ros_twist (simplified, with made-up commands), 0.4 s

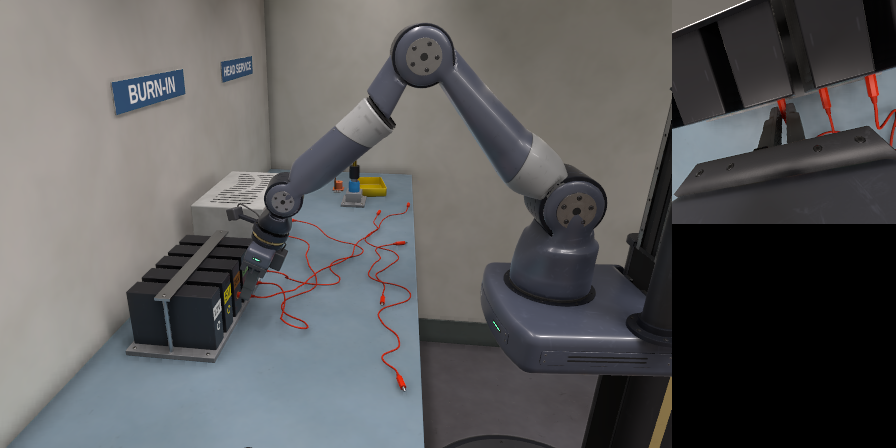R 647 -16 62, 37 -3 -93, -9 -100 0, 10. Camera 445 864 557, 3 -93 -37, -100 -3 1

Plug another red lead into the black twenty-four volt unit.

twist: {linear: {x: -0.003, y: 0.002, z: 0.000}, angular: {x: 0.00, y: 0.01, z: 0.00}}
gripper: {position: 0.025}
